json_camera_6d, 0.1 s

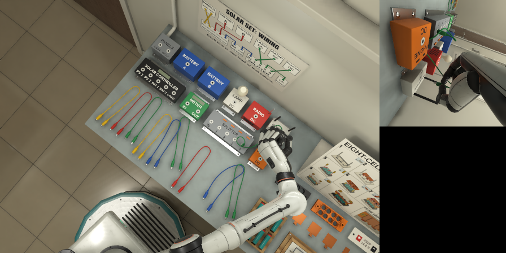R 360 12 1314, 48 -74 47, -86 -51 7, 0, tips 24 54 154, 26 78 156, 9 64 89, -15 61 79, -31 59 72. Base. Camera 1404, 1 -16 -99
{"arm": {"position": [0.360, 0.012, 1.314], "rotation": [-0.183, 0.437, 0.881, -0.857, -0.510, 0.075], "gripper": 0.000, "thumb": [0.024, 0.054, 0.154], "index": [0.026, 0.078, 0.156], "middle": [0.009, 0.064, 0.089], "ring": [-0.015, 0.061, 0.079], "little": [-0.031, 0.059, 0.072]}, "base": [0.000, 0.000, 0.000]}

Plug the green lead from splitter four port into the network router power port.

{"arm": {"position": [0.361, 0.015, 1.336], "rotation": [-0.168, 0.461, 0.871, -0.883, -0.464, 0.075], "gripper": 0.001, "thumb": [0.026, 0.064, 0.149], "index": [0.028, 0.069, 0.151], "middle": [0.009, 0.064, 0.089], "ring": [-0.015, 0.062, 0.079], "little": [-0.030, 0.059, 0.072]}, "base": [0.000, 0.000, 0.000]}
